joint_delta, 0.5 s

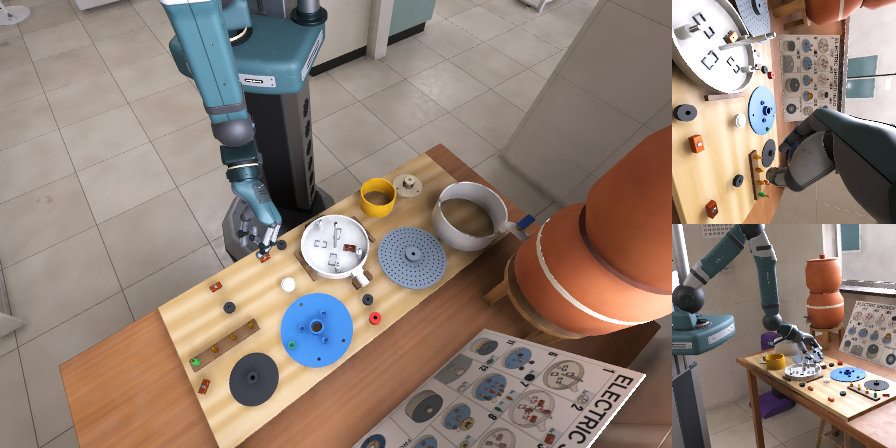R joints -27 41 138 -51 -54, 476 192 156, 59 -25 -77, 39 92 0, 16, tips 15 25 124, 15 69 125, 6 44 74. Torso joints 728. Base. Camera 732 419 748, -51 -10 -86, -23 97 2

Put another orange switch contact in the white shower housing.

R622650390457498499t500500500i500499500m500499499
